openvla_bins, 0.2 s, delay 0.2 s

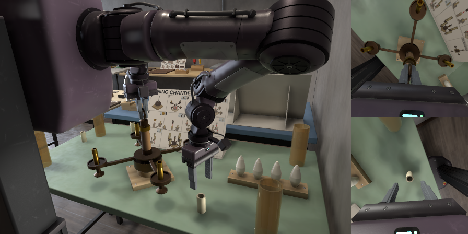R 77 186 703, 6 94 33, -71 27 -65, 61. L -119 -7 865, 5 94 33, 90 -18 38, 7. Base. Camera 1308, -5 -94 -33

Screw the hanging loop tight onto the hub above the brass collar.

128 128 128 128 128 128 140 128 128 128 133 210 156 1 128 128 128
